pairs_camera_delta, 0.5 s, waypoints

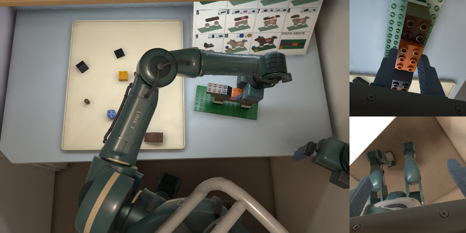R 319 110 646, 0 27 96, 89 43 -12, 110. L 209 -77 964, -20 23 95, -16 95 -26, 31. Base. Camera 1028, 0 -27 -96

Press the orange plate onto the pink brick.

R: position x=+0 y=+0 z=+0 | L: position x=-3 y=+4 z=+14 grip=-11
